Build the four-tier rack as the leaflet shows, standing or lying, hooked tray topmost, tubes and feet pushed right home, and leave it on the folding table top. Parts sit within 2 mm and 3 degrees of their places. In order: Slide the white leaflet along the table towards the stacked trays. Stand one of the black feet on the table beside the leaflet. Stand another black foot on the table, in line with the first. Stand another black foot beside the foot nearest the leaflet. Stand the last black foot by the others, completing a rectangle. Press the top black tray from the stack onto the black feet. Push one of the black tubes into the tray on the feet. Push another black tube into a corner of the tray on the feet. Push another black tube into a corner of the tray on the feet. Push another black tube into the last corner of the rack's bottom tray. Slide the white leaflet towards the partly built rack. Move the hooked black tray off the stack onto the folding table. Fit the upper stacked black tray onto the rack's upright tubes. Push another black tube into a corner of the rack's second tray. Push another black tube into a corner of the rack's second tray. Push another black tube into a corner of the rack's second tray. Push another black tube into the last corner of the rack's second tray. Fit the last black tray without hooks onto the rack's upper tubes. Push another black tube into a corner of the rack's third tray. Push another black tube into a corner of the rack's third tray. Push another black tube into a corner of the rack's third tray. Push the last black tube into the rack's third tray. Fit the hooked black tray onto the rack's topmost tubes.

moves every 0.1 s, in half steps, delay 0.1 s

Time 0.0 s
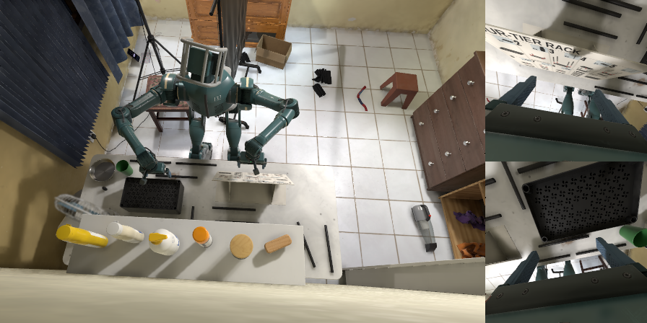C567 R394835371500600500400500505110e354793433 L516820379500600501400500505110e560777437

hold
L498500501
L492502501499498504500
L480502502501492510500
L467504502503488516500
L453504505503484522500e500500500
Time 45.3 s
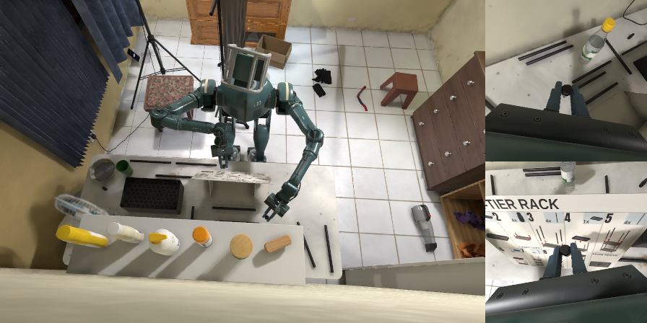C567 R482838385508580441402496481018e404789430 L536839316456576453426500568018e595799408

B495536500
B495536500
B495534500
B496534500
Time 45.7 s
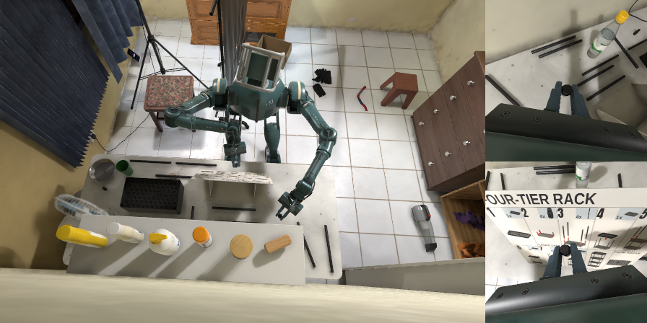C567 R498838386508580441402496481018e420789432 L553839318456576453426500568018e612799410

B496533500
B496532500
B496531500
B496530500
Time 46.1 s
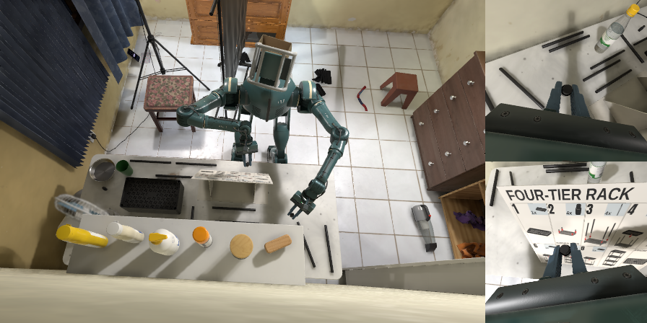C567 R512838388508580441402496481018e435789433 L567839319456576453426500568018e626799411

B496528500
B496527501
B497526501
B497526500
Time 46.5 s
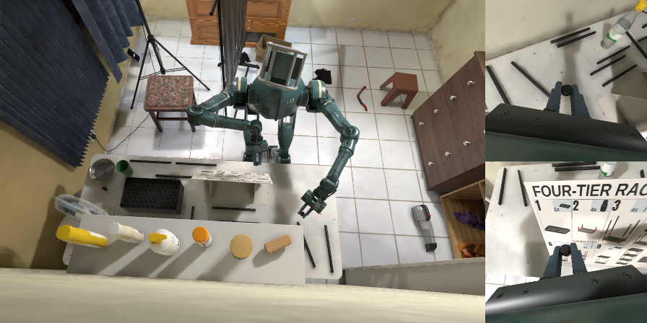C567 R525838389508580441402496481018e448789434 L580839321456576453426500568018e639799413

B497524500
B497523500
B497521500
B497520500
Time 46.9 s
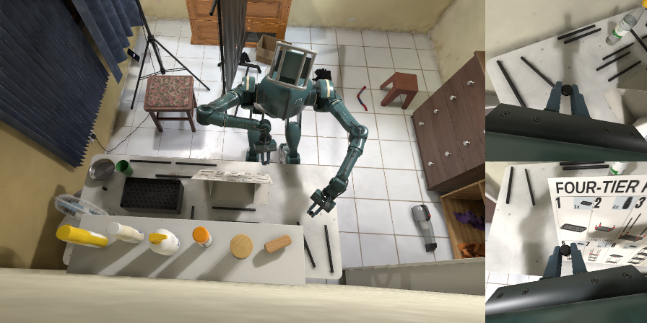C567 R536838390508580441402496481018e459789435 L591839322456576453426500567018e650799414

B497518500
B498517500
B498515500
B498514500
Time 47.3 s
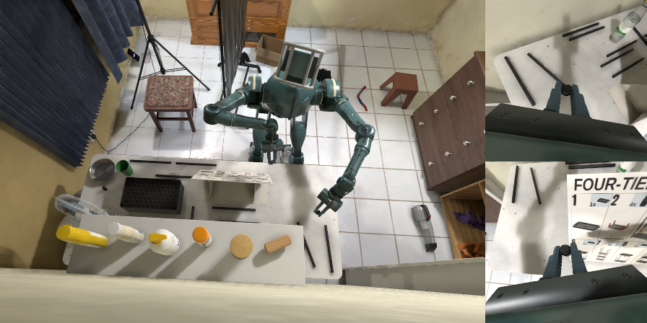C567 R544838391508580441402496481018e467789436 L599839323456576453426500567018e658799415

B498512500
B499511500
B499510500
B499508500
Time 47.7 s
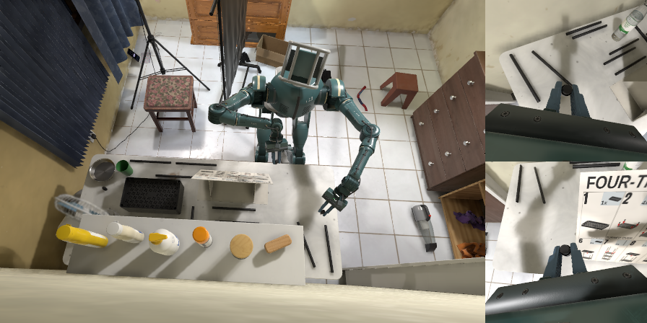C567 R550838391508580441402496481018e472789437 L605839323456576453426500567018e664799415

B499506500
B500504500
B500503500
hold
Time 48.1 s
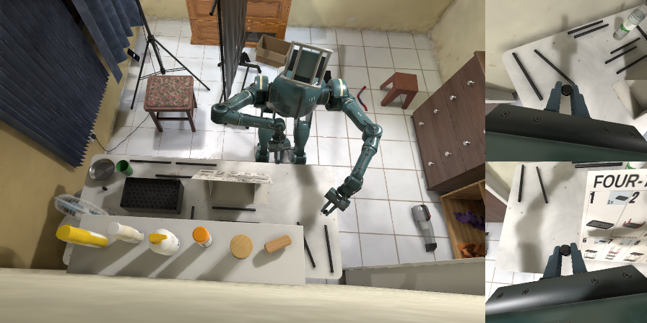C567 R553838391508580441402496481018e475789437 L608839323456576453426500567018e667799415

hold
hold
hold
hold
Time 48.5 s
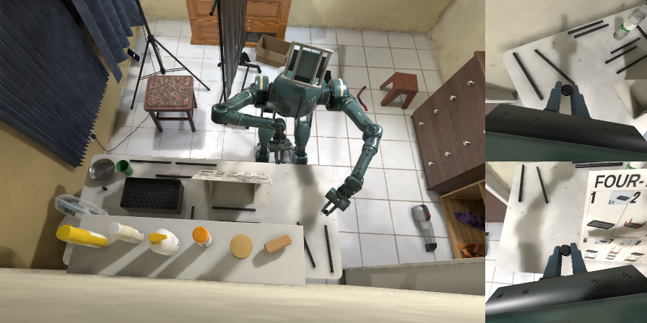C567 R553838391508580441402496481018e476789437 L608839323456576453426500567018e667799415

R527504512 L512516511500494500500
R556510522 L526534523500486500500
R575526511 L540548533500484500500
R580542493 L543558541500484500500
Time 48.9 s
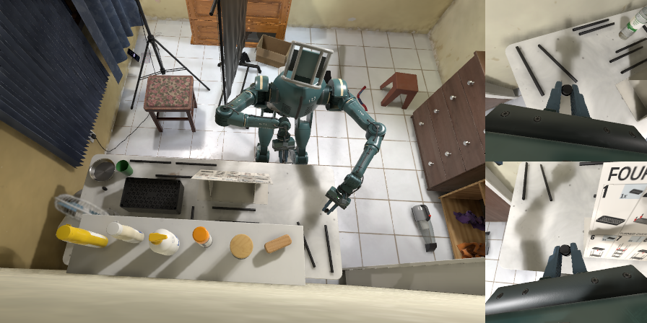C567 R561839394508580441402496481018e481788433 L612844327460576450422500562018e671799417

R562558465499506498500e573518453 L543562543500484500500e550496532
R537566439497512497500 L545562542500484500500
R512570427494518496500 L546562544502484499500
R495572422494520496500 L543564543502484499500
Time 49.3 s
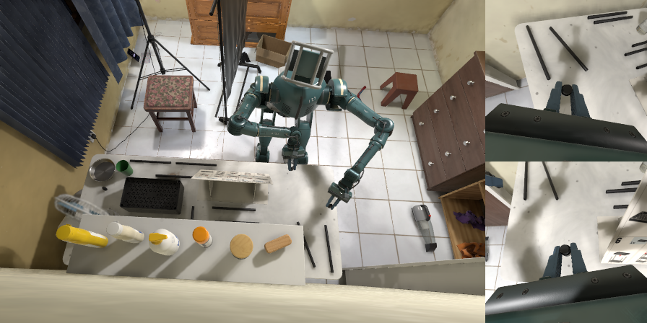C567 R573852384505580440401497488018e496792422 L622858336466576445415500552018e683799424

R485570421494520496500 L543564541500484500500
R479572423494518496500e510548486 L543568541500484500500
R478576427495512497500e509544489 L540568539501484502500e535538524
R476578434497508497500e508546491 L536568534501484502500
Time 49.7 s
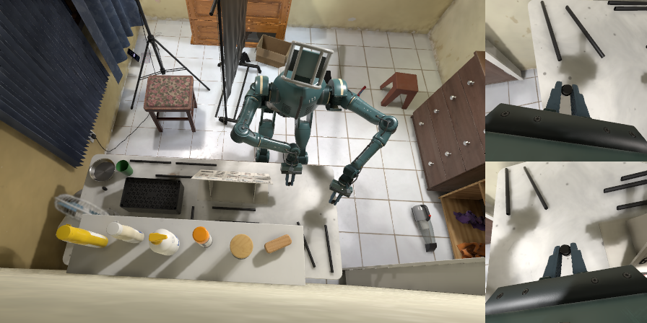C567 R570868368498578437400500502018e501803418 L631872345473576442409499542018e691801429

R478578446497506499500e506546494 L533568529500486500500
R481574460 L525562524500490500500
R487558475 L516548516500492500500
R494538487 L507532508500494500500
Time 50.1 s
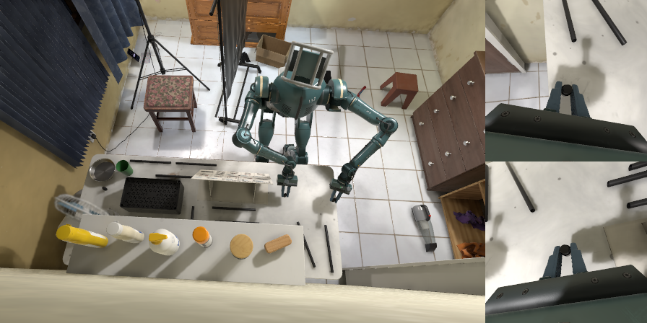C567 R566885357496577436400500506018e503813416 L638886351478576440406499533018e696811433

R497522497 L503518503
R497512499 L502508499
L500504500
hold
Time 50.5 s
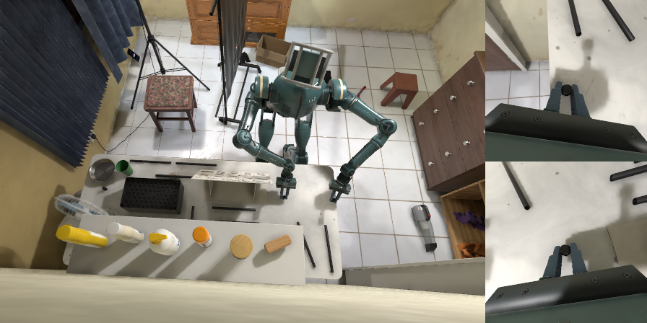C567 R565889356497577436400500505018e504817416 L638890352479577439405499531018e696814433

hold
R500500500
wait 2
R498504501
R498508501 L503504501
R496510501 L504508505
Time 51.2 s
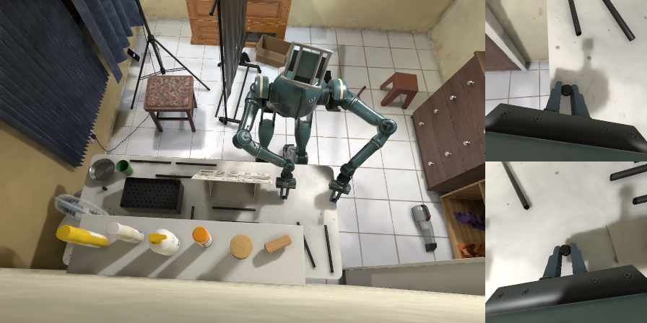C567 R565890356497577436400500505018e503817416 L638890352479577439405499531018e696814433

R498510501 L503508503
R501510502 L500508500
R500508500 L498508501
R500506500 L500508500
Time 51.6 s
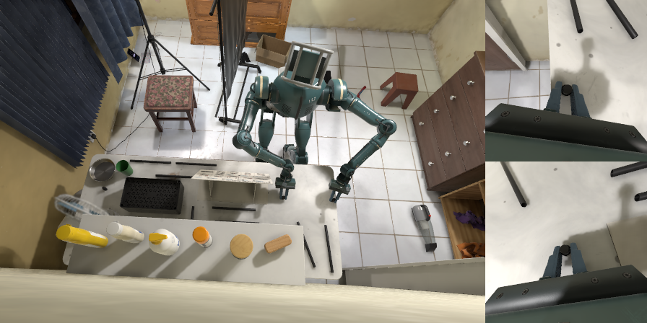C567 R565892356497577436400500505018e503819416 L639892353479577439405499531018e697815433

R500506500 L500506500
R500508500 L500506500
R500500500 L500498500
hold
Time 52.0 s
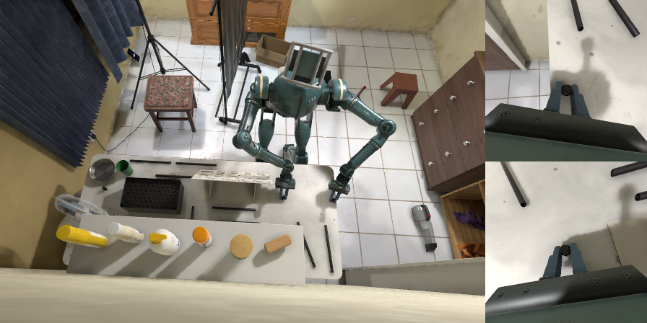C567 R565892356497576435400500505018e503819416 L639893353479576439405499531018e696816433

hold
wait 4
L500502500
hold
L500504500
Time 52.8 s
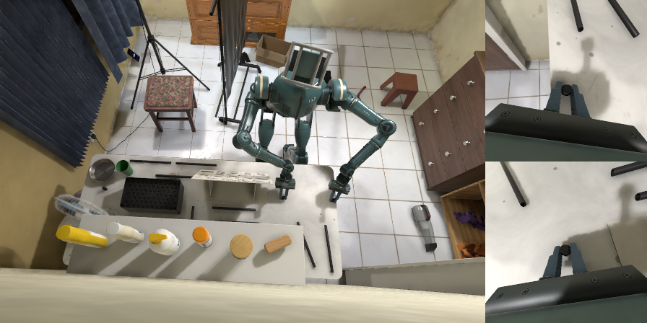C567 R565892356497577436400500505018e503819416 L639893353479577439405499531018e697815433

L500504500
hold
hold
R500500500500500500524 L500502500500500500524
hold
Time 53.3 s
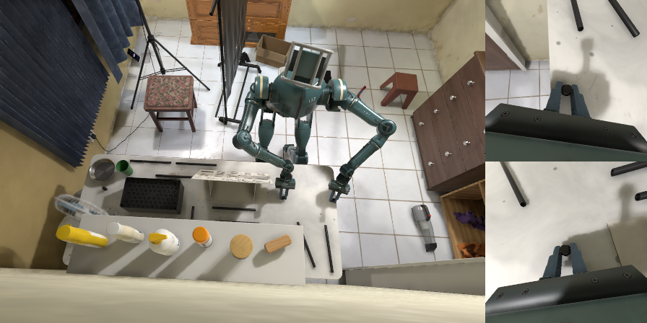C567 R565892356497577436400500505018e503819416 L639893353479576439405499531018e697816433

hold
R500500500 L500500500
hold
hold
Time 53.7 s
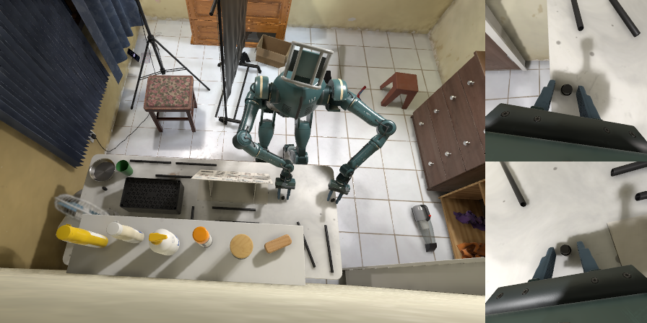C567 R565892356497577436400500505042e503819416 L639894353479576439405499531042e697816433

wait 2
R500466500 L500466500
R501432504500498500500 L502430499500498500500
R509426516503494501500e490454503 L504418494500488500500
R519440532506490504500e497456503 L508424487501478497500
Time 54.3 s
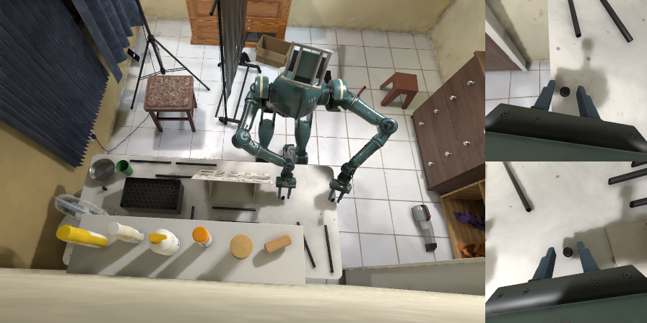C567 R565885357497577436400500505042e502815416 L639886353479576439405499530042e698812435

R531446551508486506500e505456503 L510420480501470497500
R539450567510484505500e505460503 L515418476502466499500e485464492
R539446575508482506500e508458504 L516410472500464500500e479456486
R534452579511480507500 L516416472502462499500e473462482
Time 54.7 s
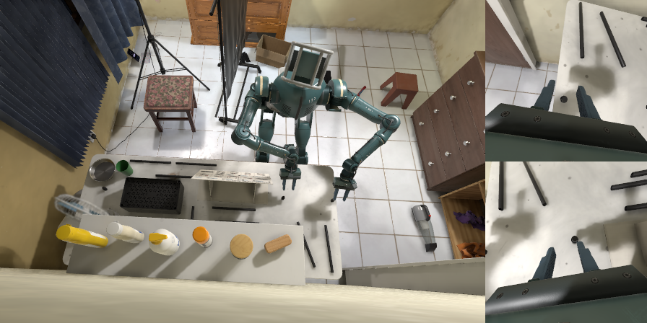C567 R571872367501580440400497495042e502806417 L641868349493577437400499510042e696805434

R532452580511480507500 L516420472502462499500e468462479
R527450582511478507500 L516420472501464497500
R519450582513478508500 L517424474501464497500
R510448581514476510500 L515426474502464499500
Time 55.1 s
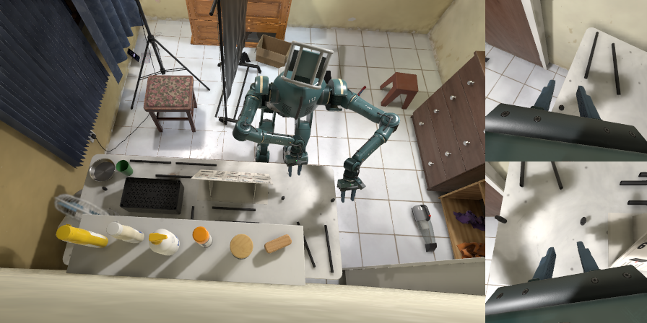C567 R579861385506584446403493478042e503797418 L645850342512578438402500482042e690796430

R499450574513476508500 L513436477502466499500
R488454561513478506500 L513446481501470497500
R480464542510482505500e475476519 L509464489501476497500e467478488
R482474527508488504500 L504478494500484500500
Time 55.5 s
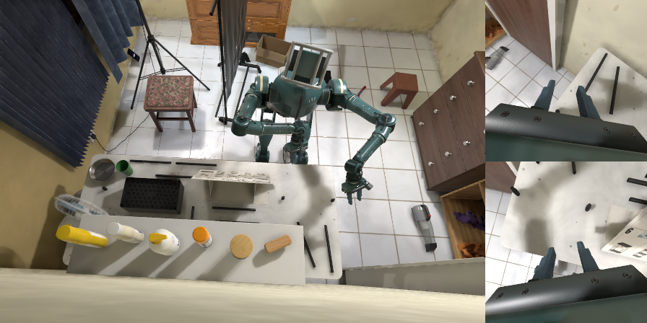C567 R579850401509589456409490461042e500790421 L648836337527579445410501457042e681791425

R490486514505494503500 L501490497500492500500
hold
hold
hold
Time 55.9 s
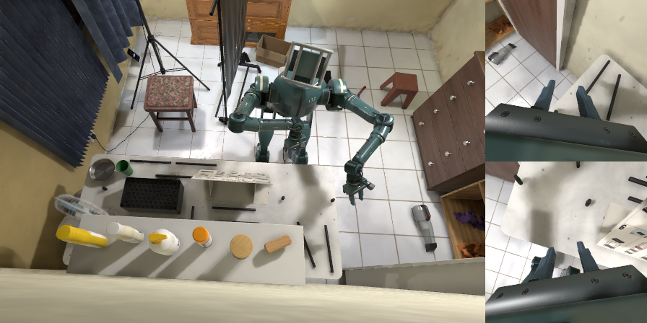C567 R576847405510591460411489455042e497788424 L649833337532579447413501450042e678788424

hold
B500499500
B501498499
B502496499
B502494499
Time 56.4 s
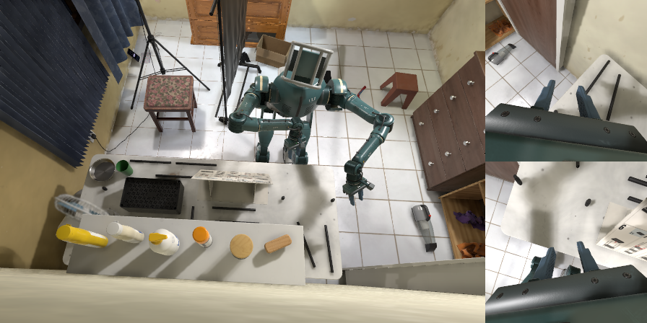C567 R576847405509591460411489455042e497788424 L648833336532579447413502450042e677788424

B502492498
B503490497
B504489497
B504487497
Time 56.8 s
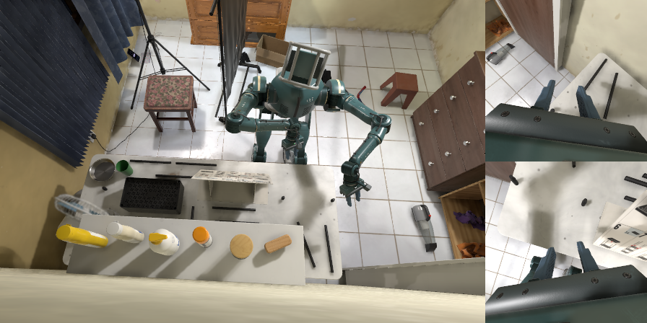C567 R572847404509591460411489456042e493788423 L644833335531579447413502451042e673788423

B505486497
B505484496
B506482495
B506481495
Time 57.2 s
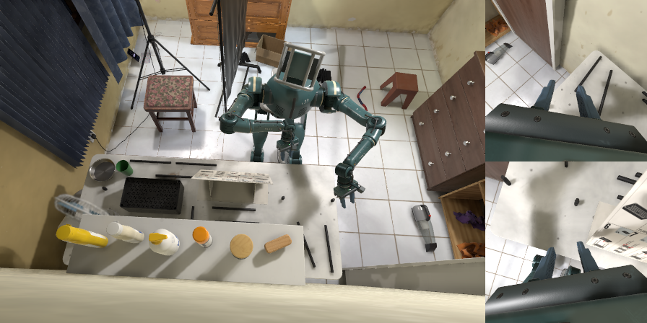C567 R565847402509591460410489457042e486788422 L636833332531579447412502452042e666788420

L500500500 B507479495
B507477495
B508476494
B508476494
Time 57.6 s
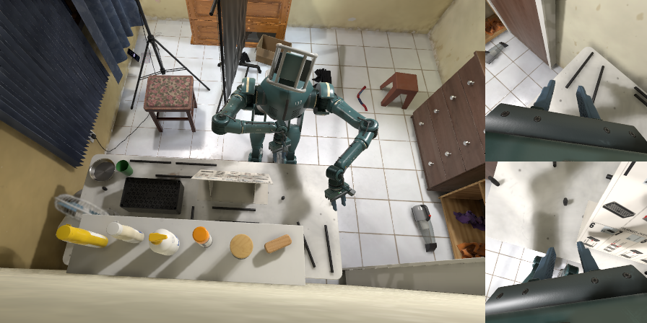C567 R554847400508591459410489458042e475788421 L624833329530579446412502453042e656788416

B509474493
B509472493
B509470493
B510470493
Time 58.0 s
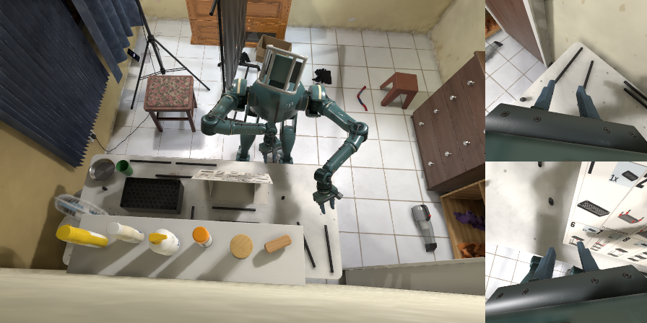C567 R540847397507591459409489460042e462788420 L609833325529579445411502455042e642788411

B510469492
B510468492
B511467492
R500500500 B511465491
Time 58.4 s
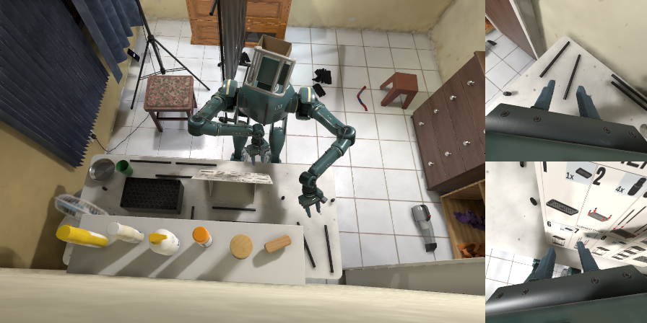C567 R523847394506591459408489462042e446788419 L591833320527579445410502457042e626788406

B511464491
B512464491
B512463491
B512463491
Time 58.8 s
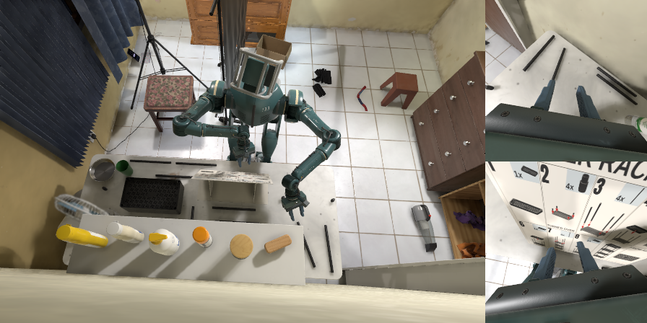C567 R504847392505591459407489465042e428788418 L570833316526579444408502460042e608788400

B512462491
B513461490
B513461490
B513460490
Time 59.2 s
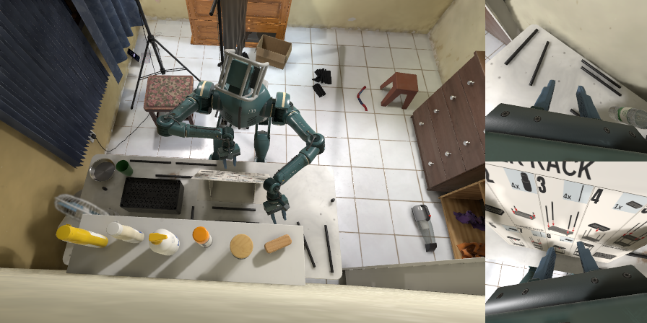C567 R484847389504591459406489468042e408788418 L547833312524579443407502462042e587788395

B512460490
B512460490
B513460490
B513460490
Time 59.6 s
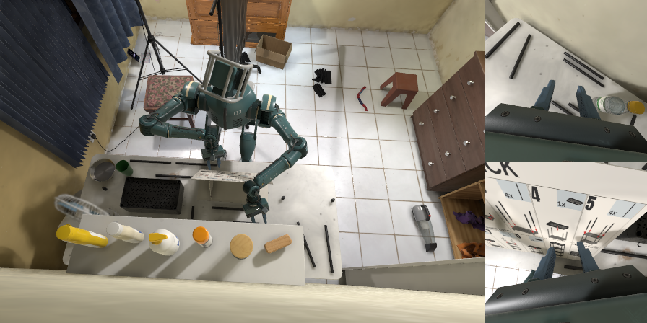C567 R463847387503591459405489470042e388788419 L523833308523579443406502465042e566788390

B513460490
B513459490
B513459490
B513460490
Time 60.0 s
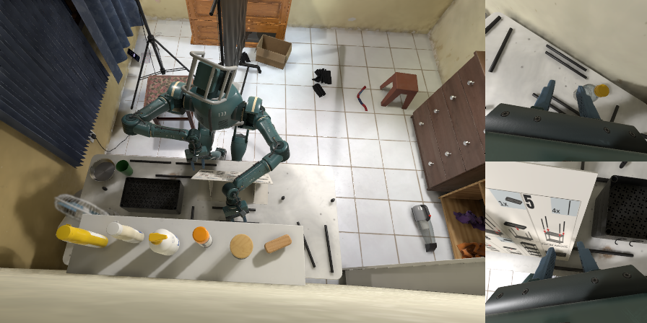C567 R441847386501591459404489473042e367788420 L499833305521579442405502468042e545788385

B513461490
B513461491
B513461491
B512461490
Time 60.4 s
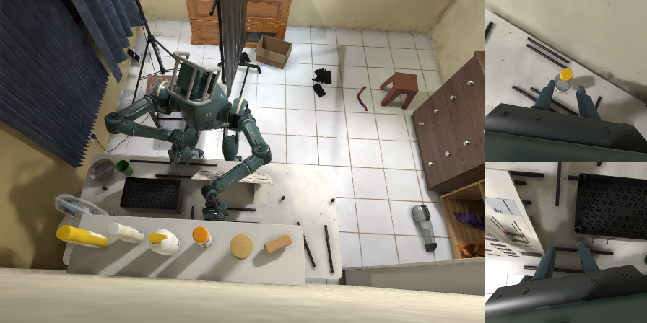C567 R420847385500591459403489476042e347788421 L476833302519579441404502471042e523788382

B512462490
B512463491
B512464491
B511465491
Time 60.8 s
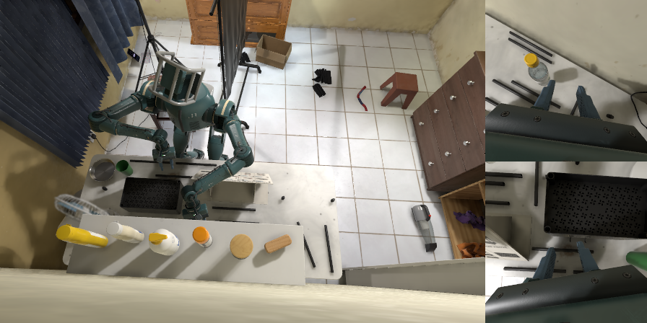C567 R399847385499591459403489479042e328788424 L453833301517579441403502474042e503788379

B511465492
B511466492
B511467492
B510468492
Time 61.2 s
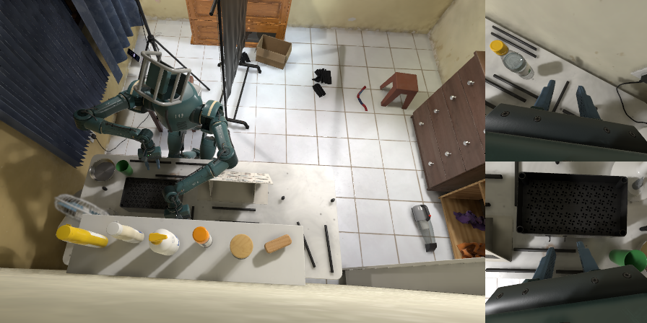C567 R381847386498591459402489482042e310788426 L432833300516579440403502476042e484788377

B510469492
B510470492
B509472493
B508473494
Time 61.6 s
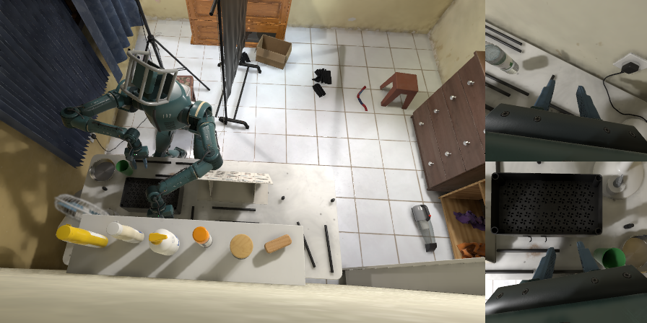C567 R364847387497591459402490484042e294788429 L413833300514579440402502479042e467788375

B508475494
B508476494
B508477494
B507479495
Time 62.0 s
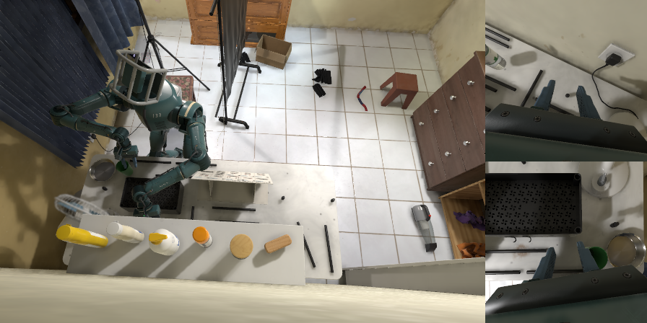C567 R350847388496591459402489486042e282788431 L398833300513579440402502481042e453788374

B506481495
B506482495
B506483496
B505485496
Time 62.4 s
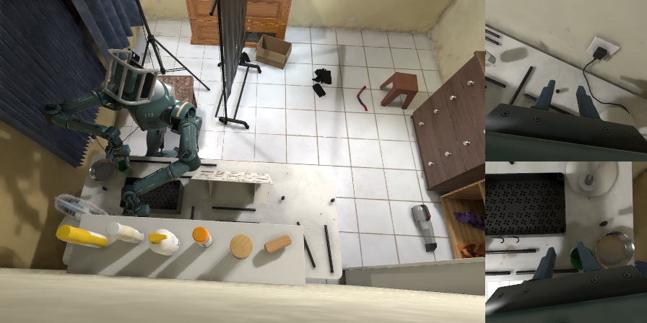C567 R340847389495591459401489488042e272788433 L386833300512579440402502482042e442788373

B504486497
B504488497
B503490498
B503492498
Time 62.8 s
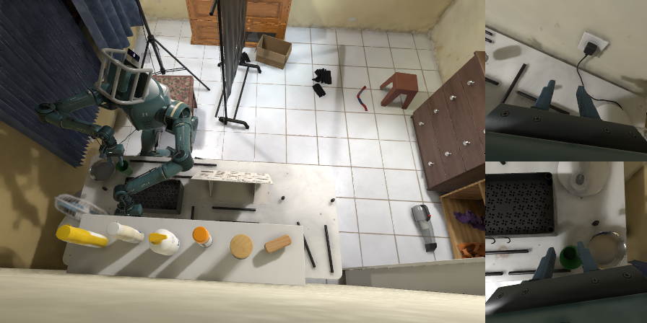C567 R332847390495591459401489489042e265788435 L377833301512579439401502483042e434788373

B502494498
B502495498
hold
B500498500
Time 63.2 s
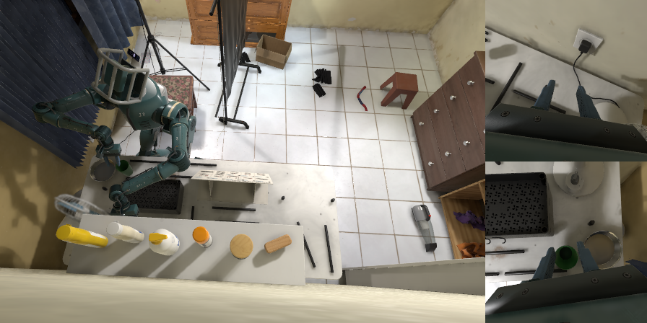C567 R329847390495591459401489489042e261788436 L373833301511579439401502484042e431788373

hold
hold
hold
hold
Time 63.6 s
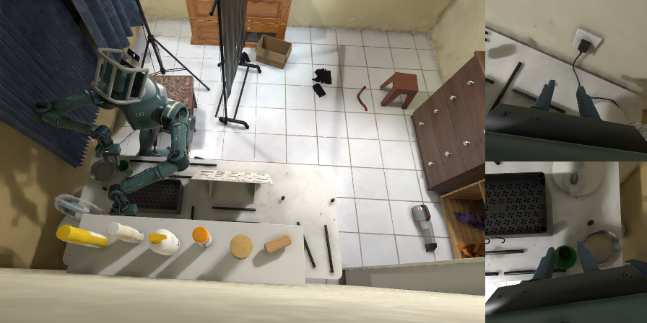C567 R328847391495591459401489489042e261788436 L372833301511579439401502484042e430788373

hold
R491510492502492499500 L506512498500490500500
R480522483506484498500 L514528498498478501500
R464536474508480498500 L522548495497470499500
R455546466510476497500 L528560495497464499500
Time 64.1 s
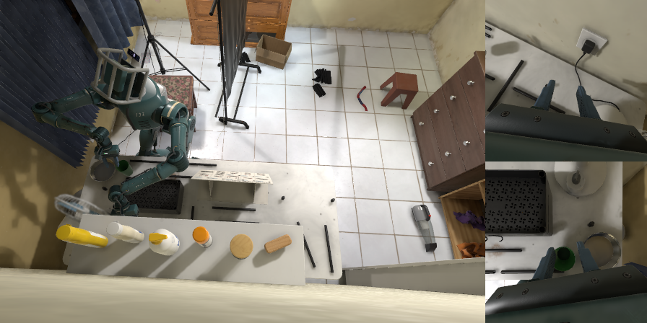C567 R326849389498592460402490483042e258790437 L374836301516578440403501476042e429789373

R452550463510474497500 L532570494498462501500
R450552464508474499500 L532574494498462501500e477530488
R452554463508476499500 L534578493500462500500e473534488
R453554465508476498500 L532578494500464500500e471536488
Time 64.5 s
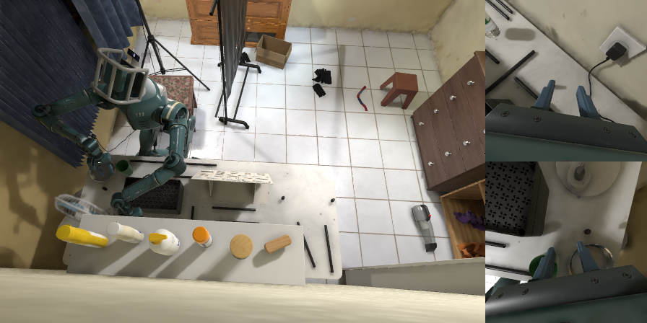C567 R316860381506594467407494464042e251800441 L381851299532578446413501450042e424796370

R455558466508476498500 L532584496497464499500
R458558469506478498500 L528582497497464499500
R464558474506480498500 L527582498498466501500
R472554480506484498500e504526492 L520576498498470501500
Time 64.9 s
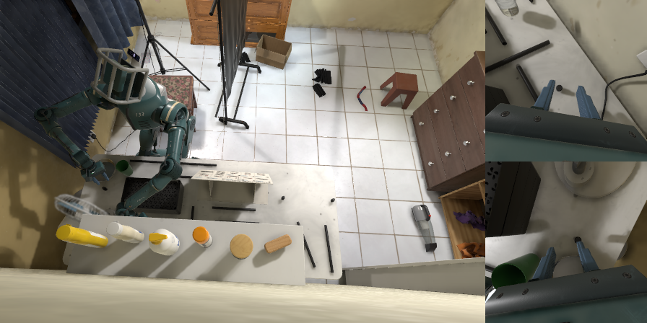C567 R306872374513596475415498448042e249809442 L388869298547577457431501428042e418806368

R486544488504488501500 L515560499500478500500
R494530494503492501500 L506542500500488500500
R497518499500496500500 L503524501498494501500
R498508501 L500510500
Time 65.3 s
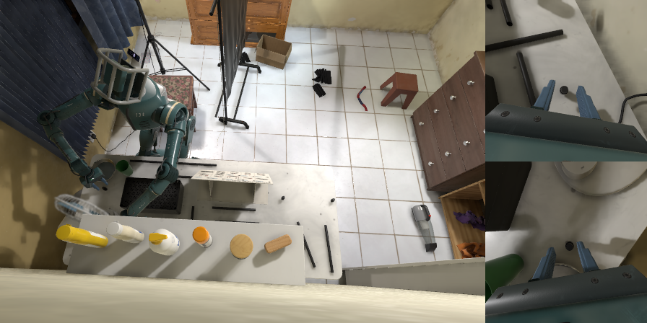C567 R302882371515597480420500440042e250814440 L391882298553577465445501417042e412815367

L500502500500500500500
R500500500
hold
hold
R497516497 L503516497
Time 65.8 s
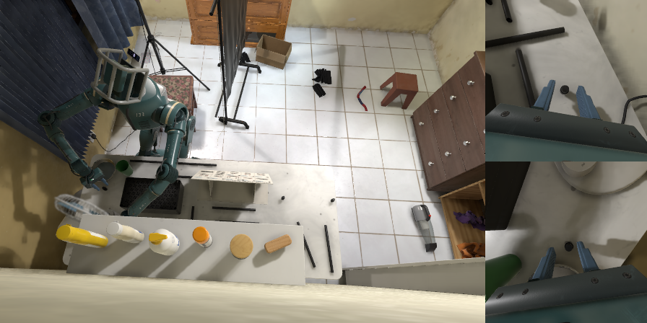C567 R301883371516597479420500440042e249815441 L391884298554577465446500416042e411816367

R494534496500500500492 L506532494500500500492
R495540497 L504538494
R499534498500500500491 L501534497500500500489
R500524500 L500524500
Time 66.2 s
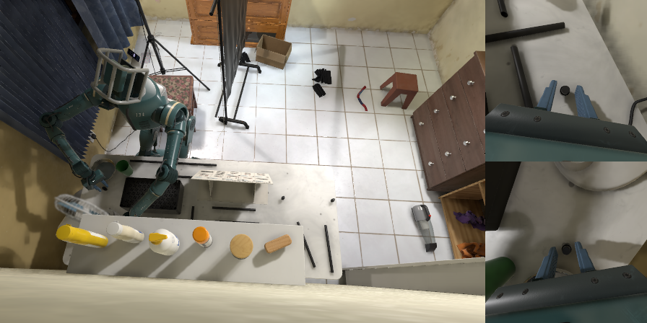C567 R300889370516597479420500440034e250818440 L392889297554577465445500416034e410820367

R500514500 L500514500e492502501
L500506500
hold
hold
